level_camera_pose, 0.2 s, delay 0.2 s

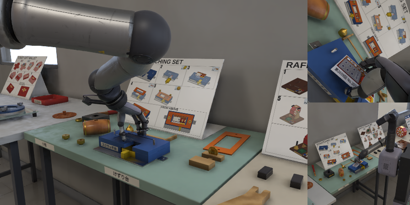R -72 266 793, 10 99 -8, 65 0 76, 56, tips 13 7 104, 17 75 105, 3 76 105, -10 73 102. Base. Camera 315, 0 20 98, 100 2 0
R482566448510599492565500576056t500500500i500500500m500500500r500500500 B500500500

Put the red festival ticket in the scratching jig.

R482566449510599492565500576058t500498500i500502500m500502500r500502500
